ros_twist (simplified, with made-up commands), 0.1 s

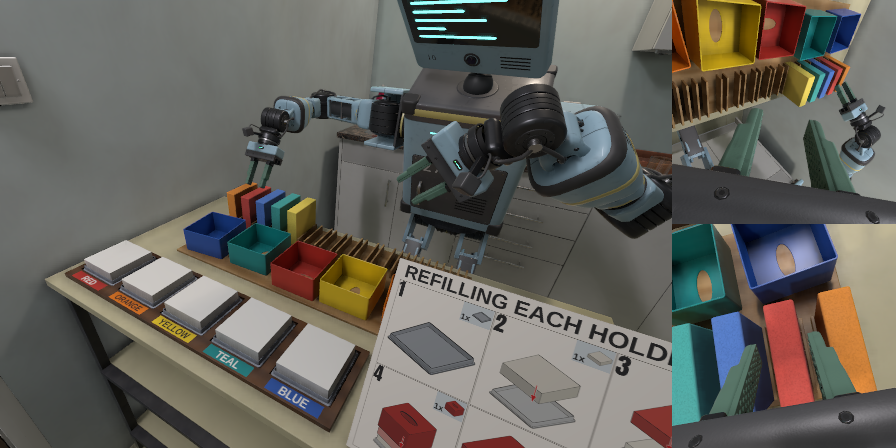R 346 -555 952, 55 1 -83, 1 -100 -1, 42. L 529 -29 1126, -22 -70 -68, 0 -70 72, 38. Base. Camera 1068 85 1339, -79 -38 -49, -46 88 5

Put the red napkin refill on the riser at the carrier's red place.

right_twist: {linear: {x: 0.000, y: -0.002, z: -0.074}, angular: {x: 0.00, y: 0.00, z: 0.00}}
right_gripper: {position: 0.042}
left_twist: {linear: {x: 0.000, y: 0.000, z: 0.000}, angular: {x: 0.00, y: 0.00, z: 0.00}}
left_gripper: {position: 0.038}
cmd_vel: {linear: {x: 0.000, y: 0.000}, angular: {z: 0.00}}
